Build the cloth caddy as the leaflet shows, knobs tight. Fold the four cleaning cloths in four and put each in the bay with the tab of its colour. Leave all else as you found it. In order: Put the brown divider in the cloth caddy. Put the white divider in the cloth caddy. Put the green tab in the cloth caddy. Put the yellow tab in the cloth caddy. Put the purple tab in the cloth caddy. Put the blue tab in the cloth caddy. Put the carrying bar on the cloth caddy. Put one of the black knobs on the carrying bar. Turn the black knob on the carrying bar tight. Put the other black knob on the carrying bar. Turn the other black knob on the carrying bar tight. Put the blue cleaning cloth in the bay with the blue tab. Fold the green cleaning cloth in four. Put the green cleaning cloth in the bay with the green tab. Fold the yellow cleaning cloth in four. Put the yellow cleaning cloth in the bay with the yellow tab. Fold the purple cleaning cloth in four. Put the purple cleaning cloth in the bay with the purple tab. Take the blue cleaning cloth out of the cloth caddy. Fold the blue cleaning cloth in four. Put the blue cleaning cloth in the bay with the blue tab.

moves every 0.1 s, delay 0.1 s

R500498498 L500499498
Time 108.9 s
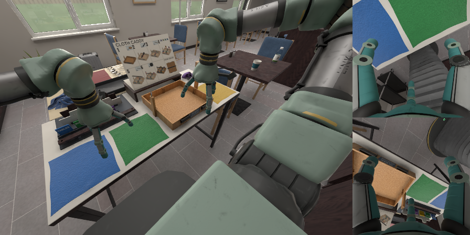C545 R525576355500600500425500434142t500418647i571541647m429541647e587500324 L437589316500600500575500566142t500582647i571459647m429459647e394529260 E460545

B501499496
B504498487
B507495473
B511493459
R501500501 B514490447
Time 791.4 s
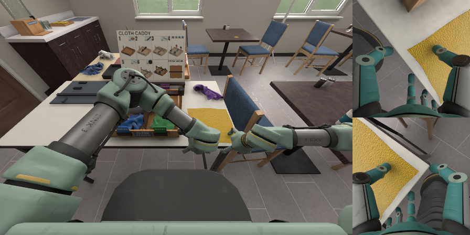C548 R568631324500592539499539408089t500445647i544525646m456525646e631553280 L522631325500592540501460592083t500556647i540477646m460477646e463546324 E500548

R500497497t500505500 L500498497t500496500i497502500m503502500
R500497497t500505500i495498500m504497500 L500498497i501500501m499500501
Rt500505500i497498500m503498500 Lt500492499i492505499m508505499
R500497497t500505500i496497500m504497500 L501498497t500497500i501500501m499500501
R500497497t500505500i497498500 L501497497t500495500
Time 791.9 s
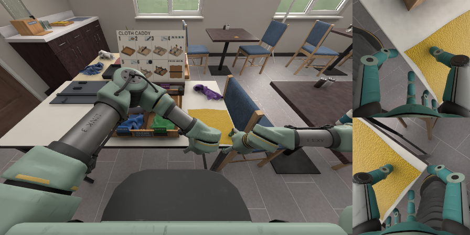C548 R569630324500592539499539408078t500450647i539523646m460523646e631553279 L522630324500592539501461592070t500550646i534480646m466480646e464545324 E500548

R500497497t500505500i496498500m504498500 Lt500495501i502499501m498499501
R500497497t500505500m503498500 L500497497t500495500
R500497497t500505500i496498500m504498500 L500498497t500495500i497501500m503502500
R500497497t500505500i496498500m504498500 L500498497t500495500i497501500
R500497497t500505500i496498500m504498500 L500497497t500491500i496502500m504502500
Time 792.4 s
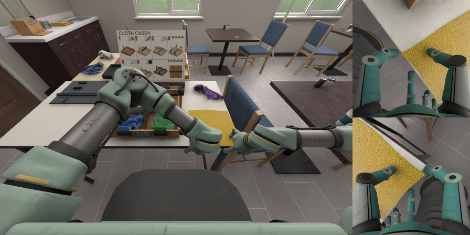C548 R569630323500592539499539408067t500456647i535520647m465520646e631553278 L523630323500592539501461592067t500545647i534480647m466480647e464545324 E500548

R500497497t500505500i496498500m504498500 L500497497t500496500i495503499m505503499
R500497497t500505500i496497500m504498500 L500498497t500490498i487508496m513507496
R501498497t500505500i496498500m504498500 L500498497t500495500i497502500m503502500
R501498497t500505500i496497500m504498500 L500498497t500495500i498501501m502501501
R501498497t500505500i496498500m504498500 L500498497t500496501
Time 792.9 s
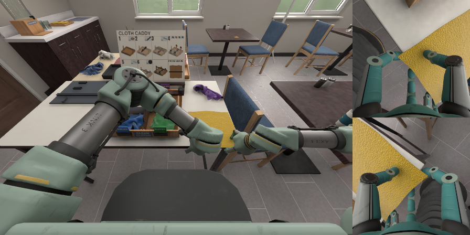C548 R569629322500592539499539408054t500463647i529517647m471517646e632552277 L523629323500592539501461592046t500536646i524486645m476486645e465545324 E500548

R500497497t500505500i496498500m504497500 L501498497t500495500i498501501m503501501
R500497497t500506500i497498500 L501498497t500495500
R500497497t500506500i496498500m504497500 L501498497t500494500i496503500m504502500
Rt500506500i496498500 L500498497t500494500
R500498497t500506499i496498500m504498500 L500498497t500494500i495503500m504503500
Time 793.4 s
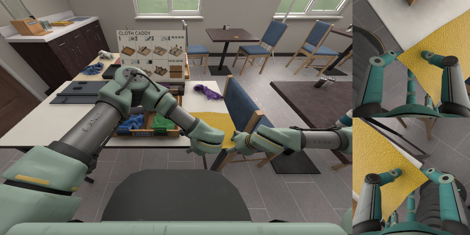C548 R569632324500592539500539408041t500469647i524514646m476514646e632556279 L523632324500592539500461592042t500532647i524486647m477486647e465548325 E500548

R500498497t500506499i496498500m504498500 L500498497t500494500
R500498497t500506499i496497500m504498500 L500498497t500493500i495502500m505503500
R500497497t500505500i496498500m504498500 L500498497t500493500
R500497497t500505500i496497500m504498500 L500498497t500493499i496502500m504502500
R500496498t500505500m504498500 L500497497t500492499
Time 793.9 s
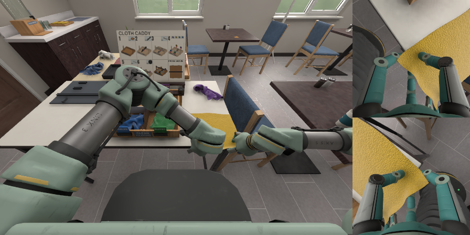C548 R570632323500592539500539408027t500477647i518510647m482510647e633556278 L524631323500592539500461592027t500524648i517490647m483490647e465547325 E500548

R500495498t500505500i496497500m504498500 L500496498t500492497i492505496m508505496
R500494499t500505500m504498500 L500495499t500484493i482511490m518511490
R500493499t500505500i495498500m504497500 L500494499t500479489i475515483m526515483
R500493500t500505500i496498500m504498500 L500493500
R500493499t500503498i496498498m504498498 L500493500i484509489
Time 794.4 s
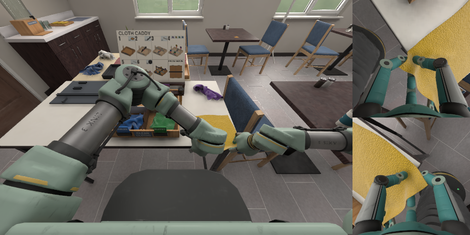C548 R571626320500592539499539408014t500484647i512507647m488507647e633551275 L525626321500592539501461592000t500511643i504497641m494497642e466543323 E500548

R500493500t500510495i488493493m512493493 L500493500
R500493500t500513494i484490490m516490490 L500493500
R500493500t500516492i480488486m520488486 Lt500486492i484509488
R500494499t500517490i480487484m520487484 L499495499
hold
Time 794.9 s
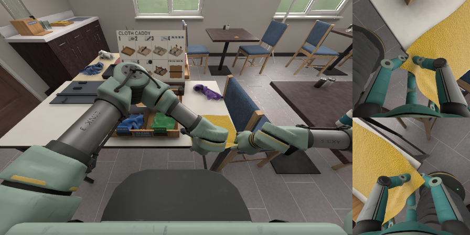C548 R571624321500592539499539408000t500491644i505504644m494504644e634550274 L525624321500592539501461592000t500511643i504498642m494497642e466541323 E500548

Rm520487484 L499497499
hold
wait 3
R500498498 L500498498
R501497497499500500500e501495499 L500498497499500500500
R502496494497500500500 L502497495497500500500
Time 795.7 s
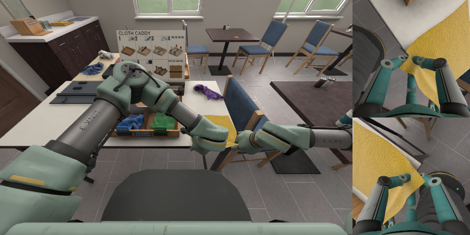C548 R571624321500592539499539408000t500491644i505504643m494504644e634550274 L525624321500592539501461592000t500511643i504498642m494497642e466541323 E500548

R503496492496500500500 L503496494496500500500
R503495491494500500500 L504495493495500499500
R504494490494500500500 L505495492494500499500
R505494490493500500500 L505494491493500499500
R505494489493500500500 L505494491493500500500
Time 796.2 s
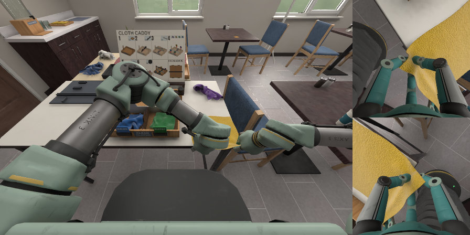C548 R573622318500594533499533406000t500491644i505504643m494504644e635547272 L527622319500594534501466594000t500511643i504498642m494497642e466541323 E500548

R505494489493500500500 L505494491493500500500
R505494489493500500500 L505494491493500500500
R505494489493500500500 L505494491493500500500
R505494489494500500500i481488485 L506494490493500500500
R505494489494500500500 L505494490493500500500
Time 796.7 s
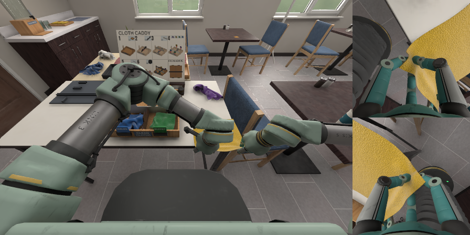C548 R575621314500597525499525403000t500491644i505504643m494504644e636546269 L529621316500597526501474597000t500511643i504498642m494497642e466542323 E500548

R505494489494500500500 L506495491493500500500
R505494489493500500500 L505494491493500500500
R505494490493500500500 L505495491493500500500
R505494490493500500500 L505495491494500500500
R505495490494500499500 L504495492494500500500
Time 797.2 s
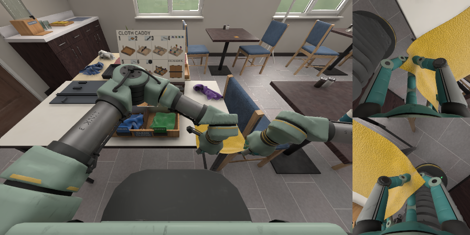C548 R577619310500599516499516401000t500491644i505504643m494504644e637545266 L531619312500599516501484599000t500511643i505498642m494497642e466543323 E500548

R504496491495500499500 L504495493
R503497493496500499500 L502496495497500500500
hold
Lt500485492
hold
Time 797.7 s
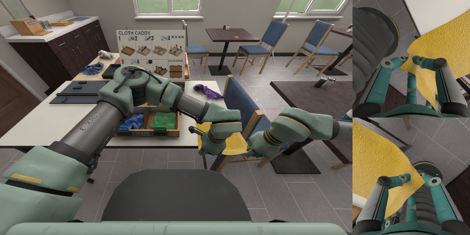C548 R579618307500599511499511401000t500491644i505504643m494504644e637544266 L533618310500599511501489599000t500511643i505498642m494498642e467543323 E500548

R499498499
hold
Li483510488m518510487
hold
L499499498
R498499499 L498499498t500485491
R497499498 L497499497
R496499498 L497499496
R496498498 L496499495
